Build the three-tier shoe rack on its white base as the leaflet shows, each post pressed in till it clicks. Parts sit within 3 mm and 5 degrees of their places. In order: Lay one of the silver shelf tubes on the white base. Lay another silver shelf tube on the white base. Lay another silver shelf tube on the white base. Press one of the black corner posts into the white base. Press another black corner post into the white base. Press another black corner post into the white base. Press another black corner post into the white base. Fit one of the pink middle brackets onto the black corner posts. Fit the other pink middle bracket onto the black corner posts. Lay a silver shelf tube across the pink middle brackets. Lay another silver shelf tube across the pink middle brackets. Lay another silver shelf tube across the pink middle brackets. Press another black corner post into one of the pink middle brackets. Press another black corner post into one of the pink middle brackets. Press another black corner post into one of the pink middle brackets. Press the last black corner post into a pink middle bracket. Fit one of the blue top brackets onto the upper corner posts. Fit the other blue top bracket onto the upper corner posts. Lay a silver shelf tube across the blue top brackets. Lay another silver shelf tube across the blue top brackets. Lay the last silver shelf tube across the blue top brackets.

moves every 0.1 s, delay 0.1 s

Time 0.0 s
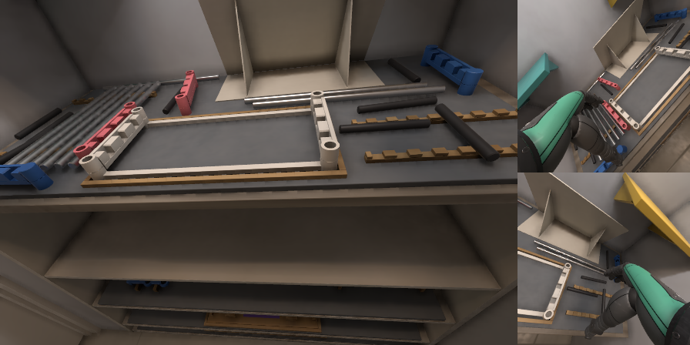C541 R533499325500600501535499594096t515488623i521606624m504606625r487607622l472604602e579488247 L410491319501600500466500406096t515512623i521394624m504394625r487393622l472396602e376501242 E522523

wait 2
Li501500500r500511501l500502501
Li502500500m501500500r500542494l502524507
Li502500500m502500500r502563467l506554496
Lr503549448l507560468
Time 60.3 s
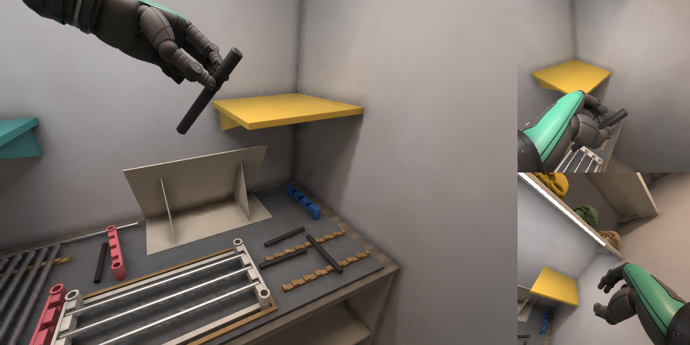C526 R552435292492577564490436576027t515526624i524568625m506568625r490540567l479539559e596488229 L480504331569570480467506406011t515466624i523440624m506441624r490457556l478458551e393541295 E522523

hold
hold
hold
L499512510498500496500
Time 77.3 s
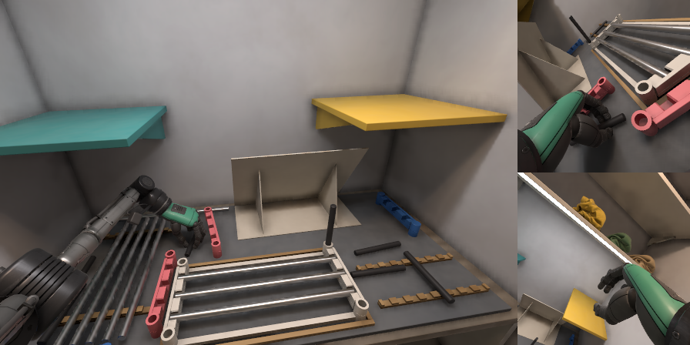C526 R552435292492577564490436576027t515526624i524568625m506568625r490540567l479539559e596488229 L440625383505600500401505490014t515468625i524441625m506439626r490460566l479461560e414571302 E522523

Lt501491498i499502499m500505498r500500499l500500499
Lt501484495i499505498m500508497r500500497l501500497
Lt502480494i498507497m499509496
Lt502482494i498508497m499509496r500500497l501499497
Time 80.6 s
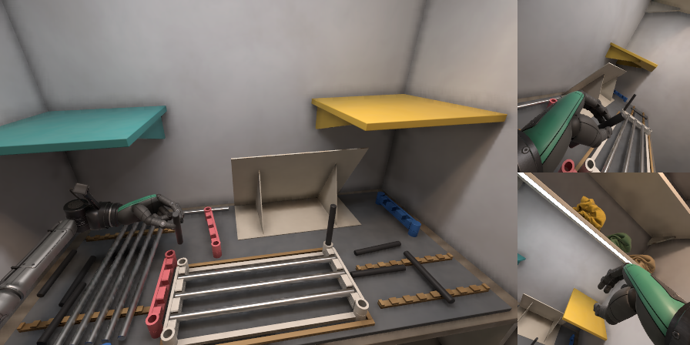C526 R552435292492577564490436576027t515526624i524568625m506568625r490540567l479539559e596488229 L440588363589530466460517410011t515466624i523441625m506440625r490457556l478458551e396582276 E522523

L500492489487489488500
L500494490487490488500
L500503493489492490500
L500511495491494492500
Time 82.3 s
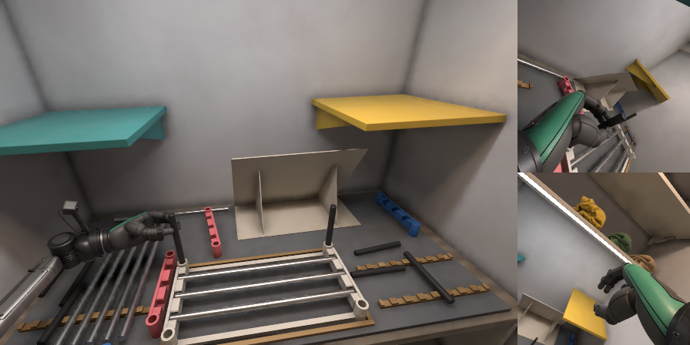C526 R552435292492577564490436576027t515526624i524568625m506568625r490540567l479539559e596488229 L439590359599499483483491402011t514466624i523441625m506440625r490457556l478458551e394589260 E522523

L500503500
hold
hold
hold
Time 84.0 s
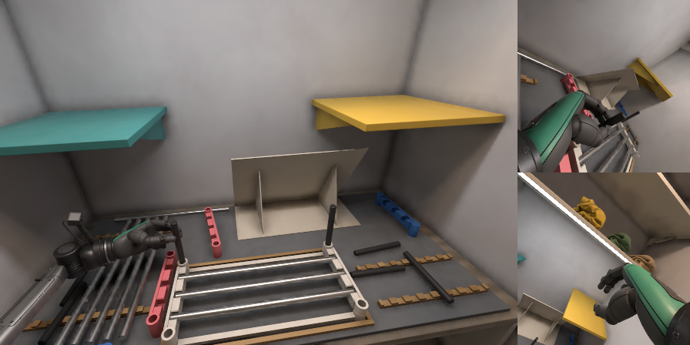C526 R552435292492576564490436576027t515526624i524568625m506568625r490540567l479539559e596488230 L439596359599499483483492402008t516464624i524442625m507440626r490457556l478458551e397591261 E522523

hold
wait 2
L500500500500500500500t508450465
hold
hold
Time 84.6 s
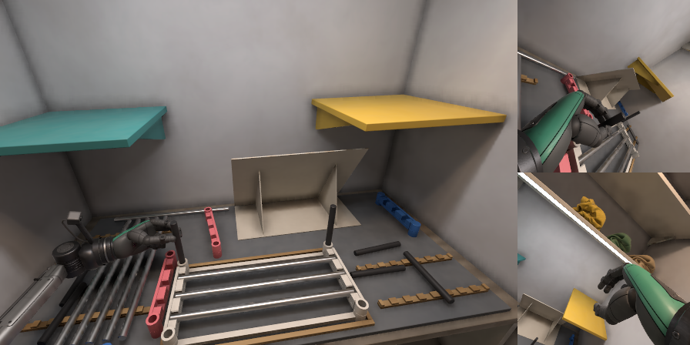C526 R552435292492576564490436576027t515526624i524568625m506568625r490540567l479539559e596488230 L439595359599499483483492402008t515464624i524442625m506440626r490457556l478458551e397591260 E522523

hold
L500500500
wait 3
R503514505499500500500t500503500i500497500m500496500 Lt505461479i496521490m498522488
R506529510497499500500t500504500i500495500m500495500 Lt501488496i499507498m500507497
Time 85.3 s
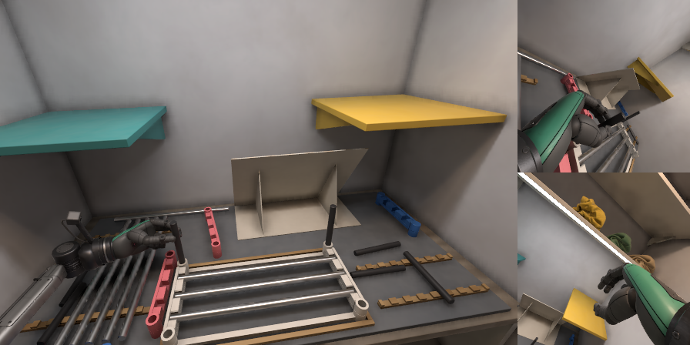C526 R552435292492577564490436576027t515526624i524568625m506568625r490540567l479539559e596488229 L439595359599499483483492402008t515464624i524442625m506440626r490457556l478458551e397591260 E522523

R510543515495498500500t500504500m500495500 Lt500501500i500499500m499500500
R511548517495496501500t500504500i500496500m500496500 L499499501t499501500i499499500m499499500
R511552518495495502500t500503500 L489497502t500501500i499498500m499498500
R511553518495494503500t501511497i499494498m500494497r500500498l500500499 L478495505499500501500t500501499i500498499m500498499
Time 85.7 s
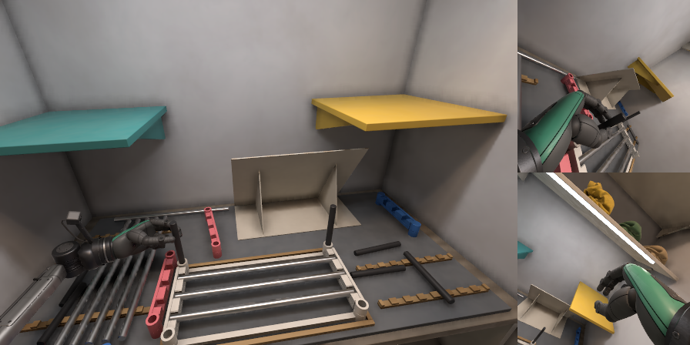C526 R555453298489580559488440579016t515531624i524562625m506561626r490540567l479539559e604497230 L439595359599499483483492402014t515467624i524440625m507438626r490457556l478458551e397591260 E522523

R510553518495493503500t499500500i500499500m501500500r500500499l500499500 L473494506t500506500i500494500m500495500r500501502l500501501
R510553518495493503500t500506498i500497499m500497499l500500499 L475494505500500500500t500508500i500493500m500494500r500501504l500502503
R510553519495494502500t502516494i499492498m499492497r500501498l500501498 L485496503t500506501m500496500r500501503l501502506
R510552519496495501500t500497502i500502501m500502501r500500501l500500501 Li500498500r500501506l500500504
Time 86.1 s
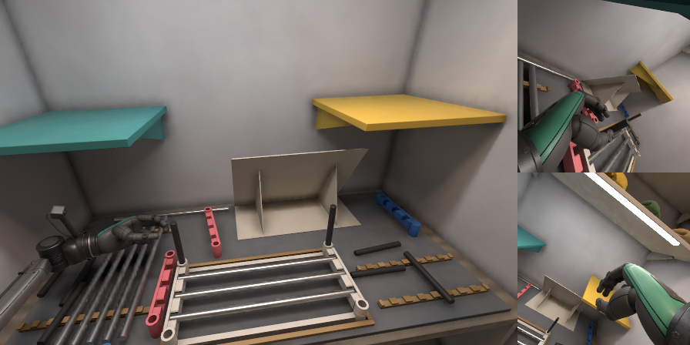C526 R559475306482583552483445582005t515538622i523558624m506558624r490540565l479539559e613513229 L429593361599499483483491402025t515473624i524433625m506433626r490458559l478460553e395588263 E522523

R509552519496496499500t499491503r500500501 Ll500500502
R508552520496497498500e509525491 Lr500501505l500500502
R508553521497498497500e507521491 Lr500500502
R507553521497499497500e506519492 Lt500499500r500500502
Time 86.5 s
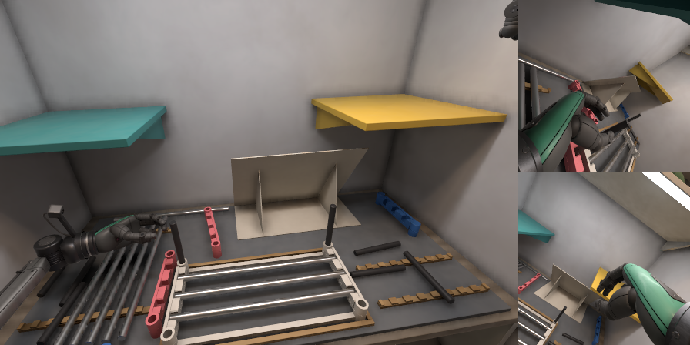C526 R562496314480586547477450583012t515533624i523561626m506561625r490540566l478539560e618524226 L428593361599499483483491402028t515475625i524432625m506432626r490460565l478460557e395588264 E522523

R507552521498499496500 Ll500500501
R507552521498500496500
R506552520498500496500
R506553520498501496500 Ll501501501
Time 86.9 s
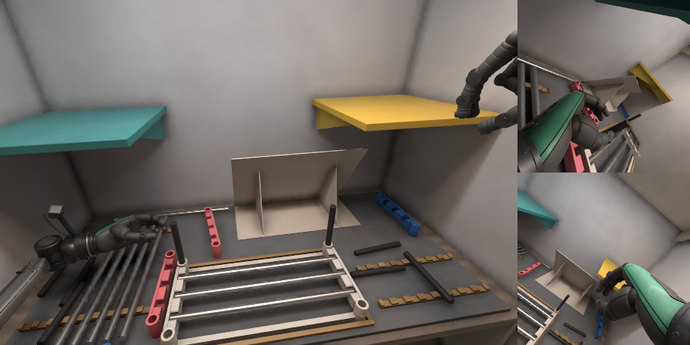C526 R565518322485589544474454585013t515533624i523561626m506561626r490540566l478539560e620532224 L428593361599499483483491402027t515474625i524432625m506432626r490460566l478460558e395588264 E522523

R505553520498501497500
R504553519498502497500
R503553519498502498500
R502554519499502498500
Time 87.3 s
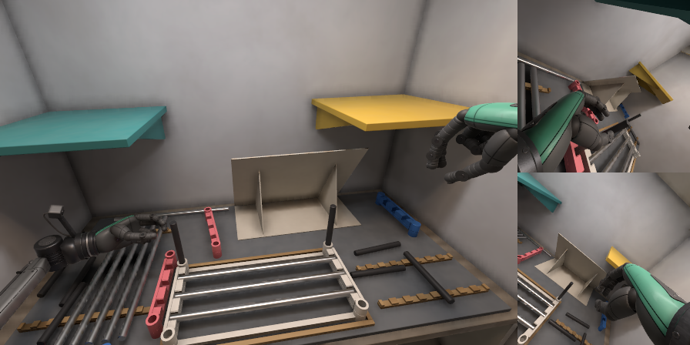C526 R566537329489590541473457586013t515533624i523561626m506561626r490540566l478539560e620539224 L428593361599499483483491402027t515474625i524432625m506432626r490460566l479461559e395588264 E522523

R502554518499503499500
R502554518499503499500
R501554517499503500500
R500554517499503500500e495516509
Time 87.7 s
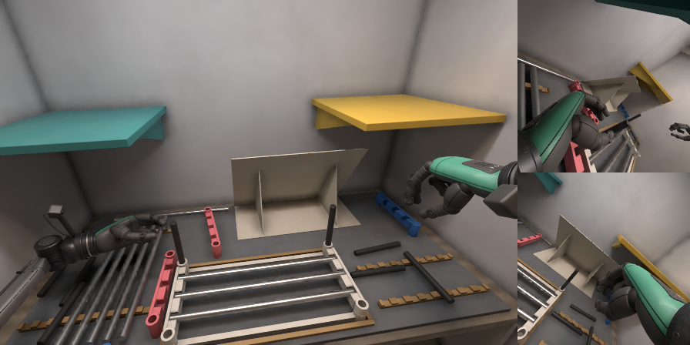C526 R567562338492591540476460588013t515533624i523561626m506561626r490540566l478539560e619547226 L428593361599499483483491402027t515474625i524432625m506432626r490460566l479461559e395588264 E522523

R500554517499504500500
R500554517499504500500
R501554517499504500500
R501554517499503500500
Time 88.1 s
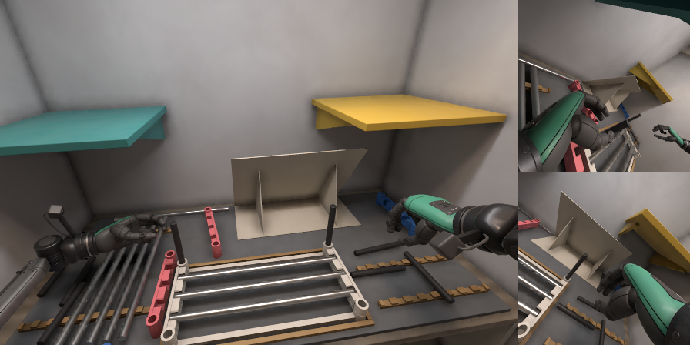C526 R567581344493592539480461590013t515533624i523561626m506561626r490540566l478539560e617554230 L428593361599499483483491402027t515474625i524432625m506432626r490460566l479461559e395588264 E522523

R500554516499503500500
R500553515499503501500
R500546513499503500500
R499537510499502500500
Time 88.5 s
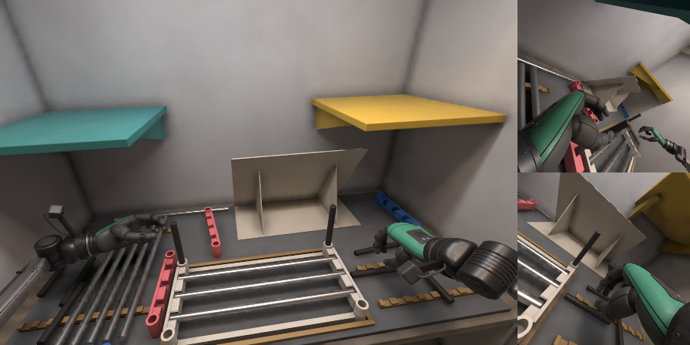C526 R567606351494593537484463591013t515533624i523561626m506561626r490540566l478539560e612563235 L428593361599499483483491402027t515474625i524432625m506432626r490460566l479461559e395588264 E522523

R499521506
hold
hold
hold
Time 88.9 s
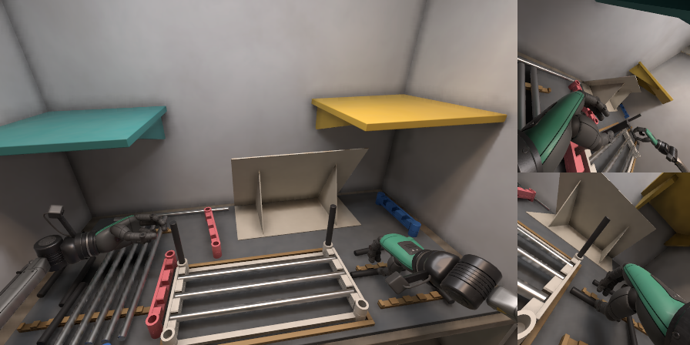C526 R567613353495593536485463592013t515533624i523561626m506561626r490540566l478539560e609568238 L428593361599499483483491402027t515474625i524432625m506432626r490460566l479461559e395588264 E522523

hold
hold
R501499500
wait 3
R498511503
R497521506501500501500
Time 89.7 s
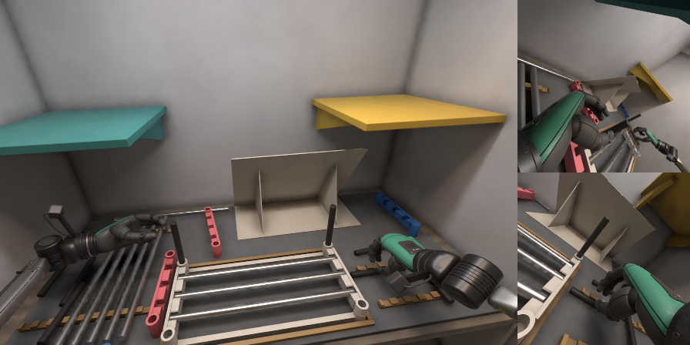C526 R567613353495593536485463592013t515533624i523561626m506561626r490540566l478539560e609568238 L428593361599499483483491402027t515474625i524432625m506432626r490460566l479461559e395588264 E522523

R496522505
R499513504501500500500
R500508502
R500505501
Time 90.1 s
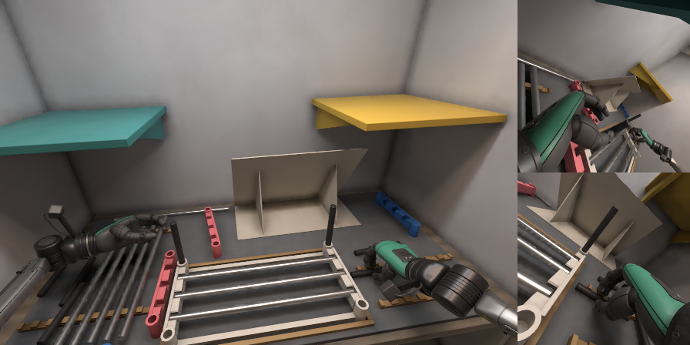C526 R566621356494593537485462591013t515533624i523561626m506561626r490540566l478539560e606571239 L428593361599499483483491402027t515474625i524432625m506432626r490460566l479461559e395588264 E522523

R500503497
R501501494
R502500492
R502500492
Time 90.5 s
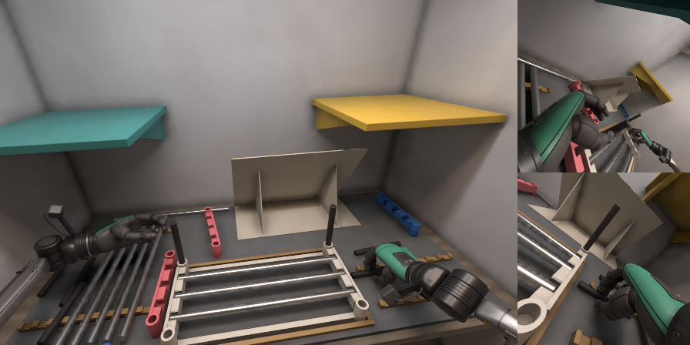C526 R567622354494593537485462591014t515533624i523561626m506561626r490540566l478539560e606572238 L428593361599499483483491402027t515474625i524432625m506432626r490460566l479461559e395588264 E522523

R501500493
R501501493
R501501494m500499499
R501501495 L500499500
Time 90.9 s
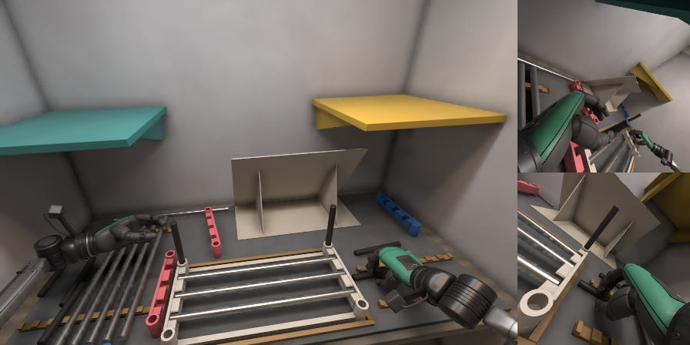C526 R567621352494592538485462591014t515533624i523561626m507562626r490540566l478539560e607572236 L428593361599499483483491402027t515474625i524432625m506432626r490460566l479461559e395588264 E522523

R500501497m500499500
hold
hold
hold
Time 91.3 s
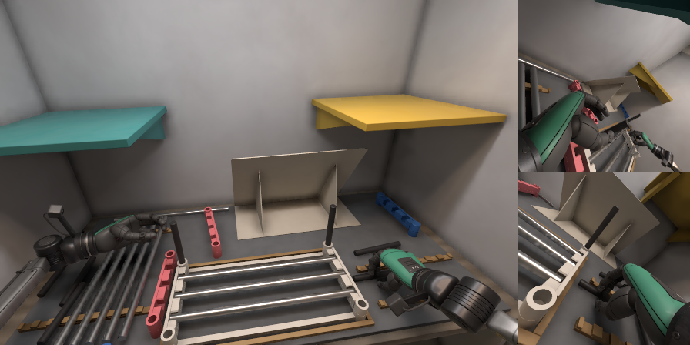C526 R567622351494593538485462591013t515533624i523561626m506560625r490540566l478539560e608572235 L428593361599499483483491402027t515474625i524432625m506432626r490460566l479461559e395588264 E522523

R500497499t500494500i500505500m499506500
R500493500499500500500m499508500 L500500500
R501492502495500499500t500496500m500506500
R500494503490500499500i500502500m500502500
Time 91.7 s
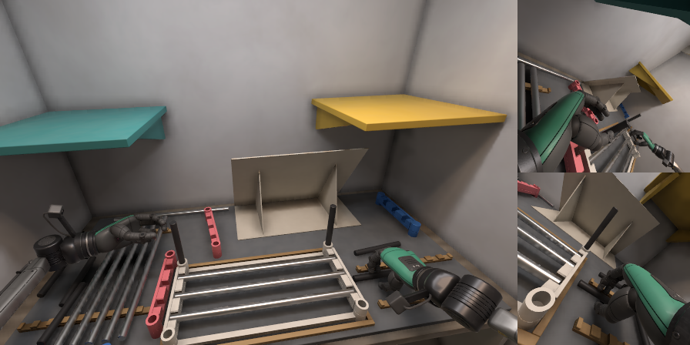C526 R567620350495593536485463592024t515528624i523565626m506567625r490540566l478539560e608572234 L428593361599499483483491402027t515474625i524432625m506432626r490460566l479461559e395588264 E522523

R499496503486500498500m501499500
R499497503485500498500
R499497503486499498500
R500498503487499498500
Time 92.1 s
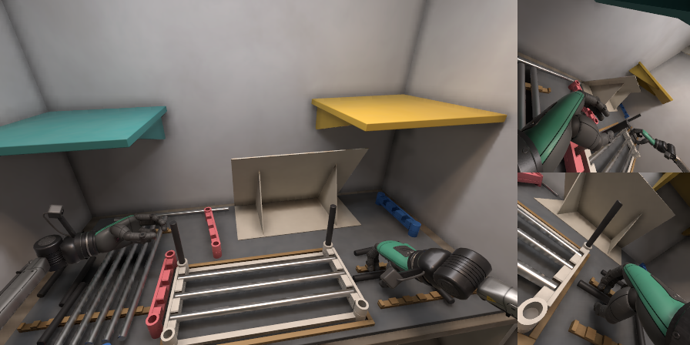C526 R567619351497598519485481597025t515527624i523567626m507567625r490540566l478539560e608565241 L428593361599499483483491402027t515474625i524432625m506432626r490460566l479461559e395588264 E522523

R500502502491500498500
R499505501
R500507500500500500500
R500506500
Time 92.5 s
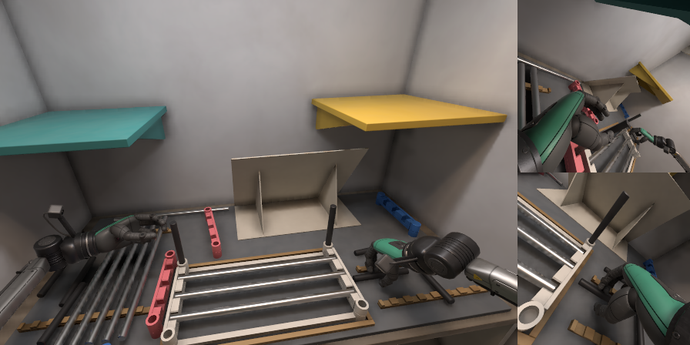C526 R567620351499600508484492598025t515527624i523567626m507566625r490540566l478539560e605563247 L428593361599499483483491402027t515474625i524432625m506432626r490460566l479461559e395588264 E522523

R501505499500500500500
R500506498
R501508497m499501501
R501510497498500500500
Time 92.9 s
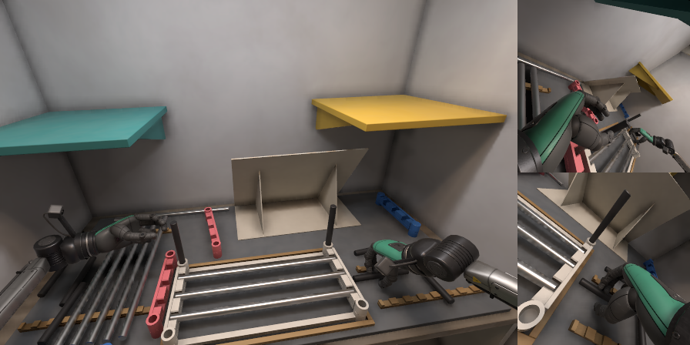C526 R567621352499600509484491598024t515527624i523567626m507566624r490540566l478539560e605563247 L428593361599499483483491402027t515474625i524432625m506432626r490460566l479461559e395588264 E522523

hold
Rm500501502
hold
Rm500501503
hold
Rt500504500i500495500m500497502
Rm500497501
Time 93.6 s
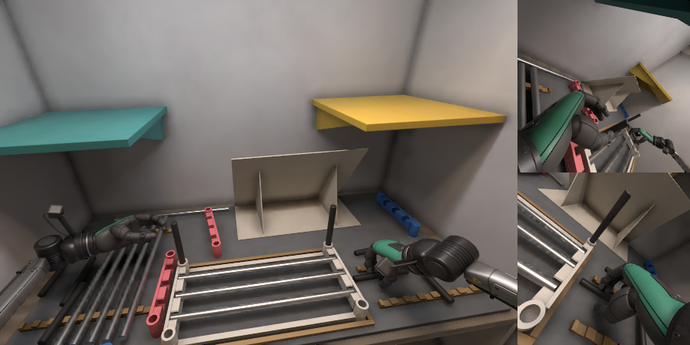C526 R567621352499600510483490598024t515527624i523567626m506566624r490540566l478539560e605564247 L428593361599499483483491402027t515474625i524432625m506432626r490460566l479461559e395588264 E522523

Rm500496501
Rt500504499i500496499m500499500l500500499
Rt500505498i500496498m500499499r500500498l500501498
Rm500499500
